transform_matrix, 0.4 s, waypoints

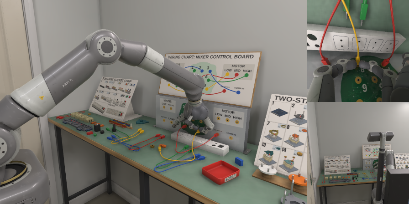R 841 -91 61, 43 16 -89, -19 98 8, 4, tips 0 -15 158, 30 122 158, 0 13 161, -30 126 155. Base. Camera 47 -651 416, 65 73 -22, 75 -66 -1
matrix: -0.881 -0.188 0.434 0.841 -0.130 0.978 0.160 -0.091 -0.455 0.084 -0.887 0.061; gripper: 0.004; thumb: 0.000 -0.015 0.158; index: 0.030 0.122 0.158; middle: 0.000 0.013 0.161; ring: -0.030 0.126 0.155
base: 0.000 0.000 0.000

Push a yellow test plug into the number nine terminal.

matrix: -0.880 -0.191 0.436 0.842 -0.133 0.978 0.160 -0.091 -0.457 0.082 -0.886 0.059; gripper: 0.000; thumb: 0.000 -0.011 0.156; index: 0.030 0.123 0.157; middle: 0.000 0.006 0.158; ring: -0.030 0.127 0.155
